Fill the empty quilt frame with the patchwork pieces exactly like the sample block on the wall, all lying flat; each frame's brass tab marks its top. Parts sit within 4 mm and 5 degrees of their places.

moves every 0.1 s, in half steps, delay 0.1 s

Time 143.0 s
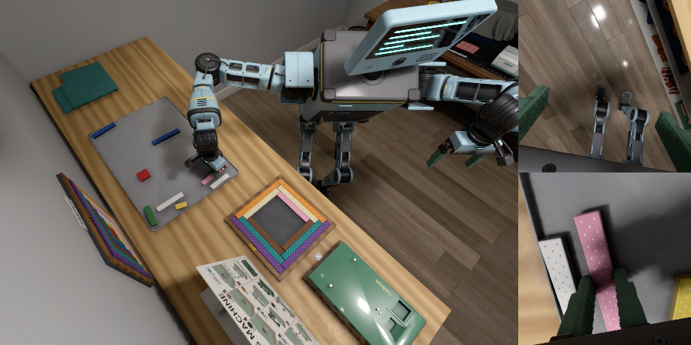C557 R460731397501600500425501566021e454666473 L648666367500600500400500496110e709633411

R523460484e499506482
R542464471502502500500e496512470
R557470458
R571482449500502500500
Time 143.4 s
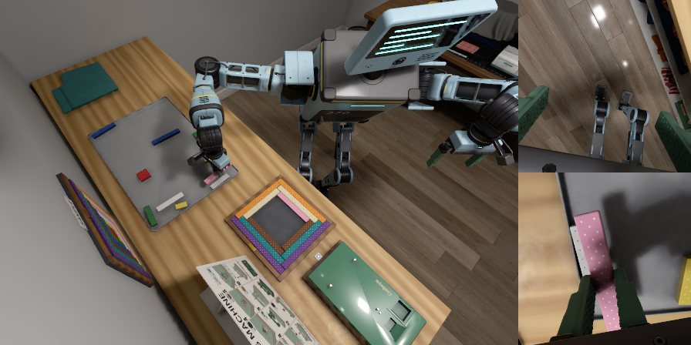C557 R466723393501600500426500567021e454667469 L648666367500600500400500496110e709633411

R580490442500504500500
R584494440
R584498440500504500500
R584502440
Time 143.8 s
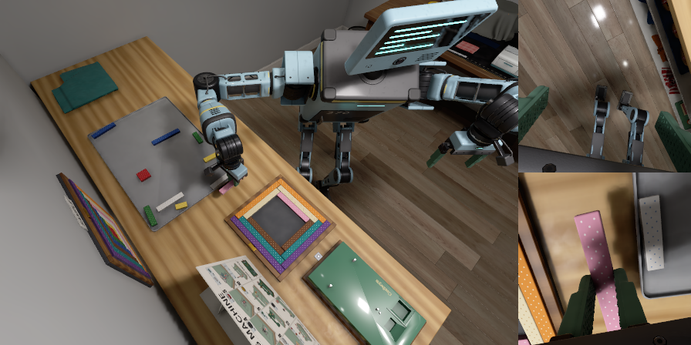C557 R483721381500600500427500569021e454672453 L648666367500600500400500496110e709633411

R584504440500504500500
R586508438e532520410
R584512440498504500500
R577514447
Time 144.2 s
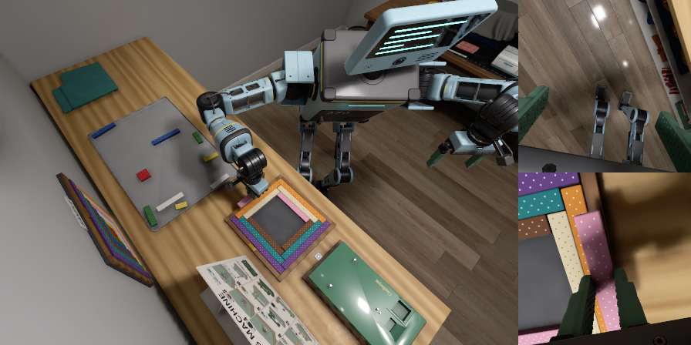C557 R501723367500600500429500571021e460678434 L648666367500600500400500496110e709633411

R563518456500502500500
R544518469
R525514482
R511508491
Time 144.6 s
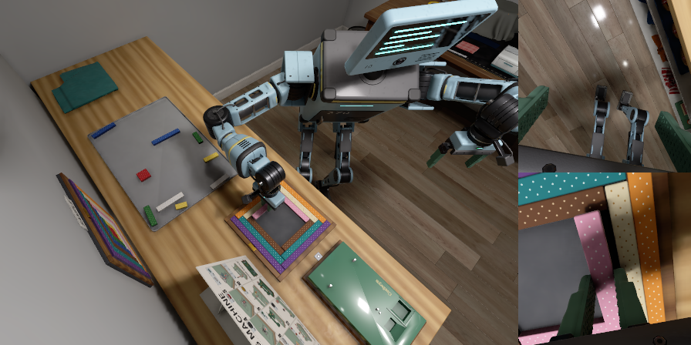C557 R513726358500600500430500572021e468682419 L648666367500600500400500496110e709633411

R504504498
hold
R500500500
hold
R502504502500502500500
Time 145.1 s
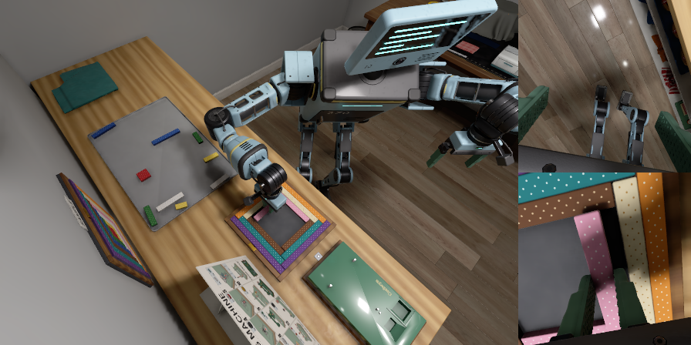C557 R514727358500600500430500572021e468682418 L648666367500600500400500496110e709633411

R502510504
R502520504
R500526502
R500522500
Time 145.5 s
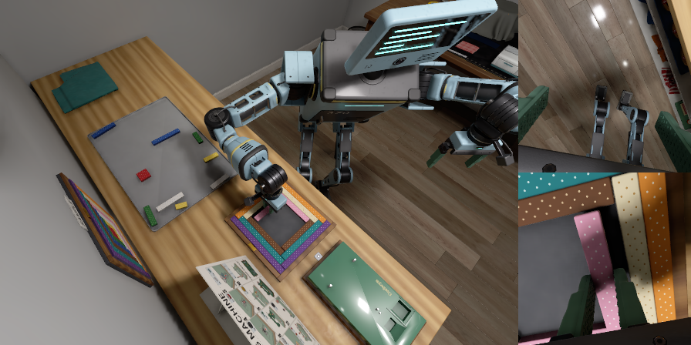C557 R514730359500600500431500572021e468683419 L648666367500600500400500496110e709633411

R500512498498500500500
R500504500
hold
hold
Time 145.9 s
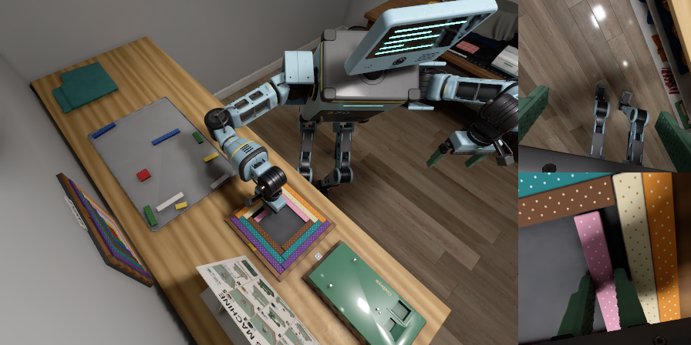C557 R514732358500600499431501572021e468684419 L648666367500600500400500496110e709633411

R500500500500500500510
R500500500500500500507
hold
hold
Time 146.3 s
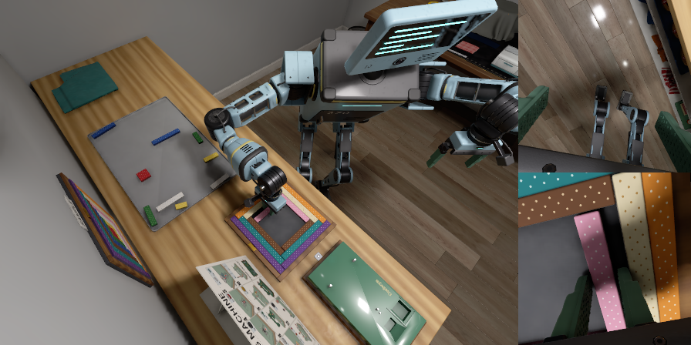C557 R514732358500600499431501572028e468684419 L648666367500600500400500496110e709633411

R500496500506500506500
R500490500517500517500
R498488502522498523500
R489494511519498519500
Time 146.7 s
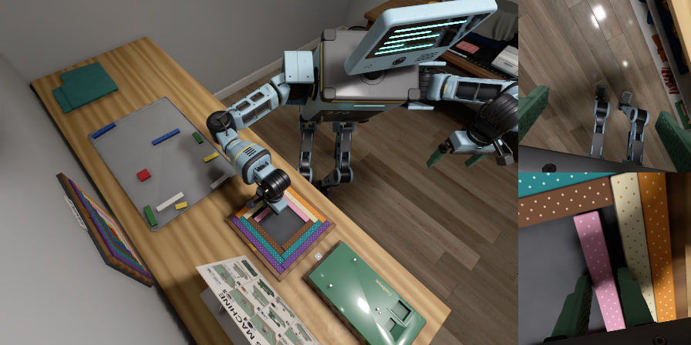C557 R514731358492599507431490572028e470684416 L648666367500600500400500496110e709633411

R483500517513500511500
R485500515
R491500509
hold
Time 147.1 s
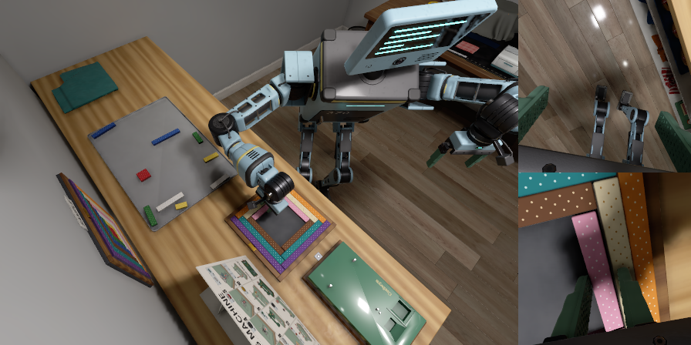C557 R511730361485598515432479571028e472683413 L648666367500600500400500496110e709633411

hold
hold
R510490493491500491500
R513478487483500483500
R498472498481500481500
